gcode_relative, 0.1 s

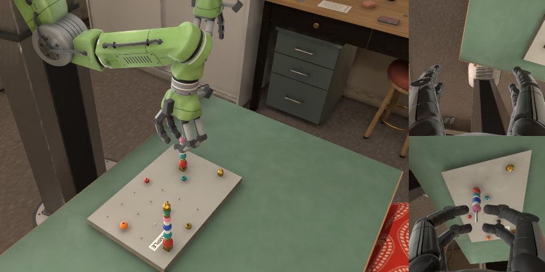R 416 -207 112, -6 -13 -99, 91 -41 0, 23, tips 18 -20 131, 18 19 131, -18 17 129, -18 -17 129. L 372 112 223, 0 0 -100, 0 -100 0, 126, tips 18 74 147, 18 -74 147, -18 -74 147, -18 74 147. Base. Camera 699 -861 726, -24 73 -63, 94 34 4

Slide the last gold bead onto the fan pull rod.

T1 G91 G1 X-0.1 Y0.2 Z1.3 A0.0 B0.0 C0.0 S21.5
T1 M100 (index) 0.0 -1.7 0.3
